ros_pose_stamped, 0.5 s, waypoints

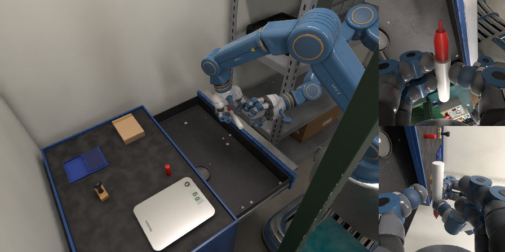R 358 307 249, 25 95 -20, 5 19 98, 34, tips 0 -29 116, 15 27 117, -15 27 117. L 417 349 238, -25 -18 -95, -24 -94 25, 12, tips 0 18 107, 15 -16 109, -15 -16 109. Camera -116 837 902, 61 -35 -71, -54 -84 -6
right_pose: {position: {x: 0.3580, y: 0.3068, z: 0.2488}, orientation: {x: 0.102, y: 0.766, z: 0.629, w: 0.082}}
right_gripper: {position: 0.0335}
right_thumb: {thumb_x: 0.0000, thumb_y: -0.0289, thumb_z: 0.1159}
right_index: {index_x: 0.0152, index_y: 0.0272, index_z: 0.1171}
right_middle: {middle_x: -0.0153, middle_y: 0.0272, middle_z: 0.1171}
left_pose: {position: {x: 0.4167, y: 0.3494, z: 0.2376}, orientation: {x: 0.978, y: -0.136, z: -0.114, w: 0.110}}
left_gripper: {position: 0.0119}
left_thumb: {thumb_x: 0.0000, thumb_y: 0.0183, thumb_z: 0.1069}
left_index: {index_x: 0.0152, index_y: -0.0163, index_z: 0.1093}
left_middle: {middle_x: -0.0152, middle_y: -0.0161, middle_z: 0.1094}

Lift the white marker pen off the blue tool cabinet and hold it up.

right_pose: {position: {x: 0.3587, y: 0.3097, z: 0.2475}, orientation: {x: 0.102, y: 0.766, z: 0.629, w: 0.082}}
right_gripper: {position: 0.0340}
right_thumb: {thumb_x: 0.0000, thumb_y: -0.0291, thumb_z: 0.1160}
right_index: {index_x: 0.0153, index_y: 0.0276, index_z: 0.1169}
right_middle: {middle_x: -0.0153, middle_y: 0.0276, middle_z: 0.1169}
left_pose: {position: {x: 0.4164, y: 0.3474, z: 0.2380}, orientation: {x: 0.978, y: -0.134, z: -0.113, w: 0.113}}
left_gripper: {position: 0.0000}
left_thumb: {thumb_x: 0.0000, thumb_y: 0.0150, thumb_z: 0.1050}
left_index: {index_x: 0.0153, index_y: -0.0128, index_z: 0.1076}
left_middle: {middle_x: -0.0152, middle_y: -0.0126, middle_z: 0.1070}
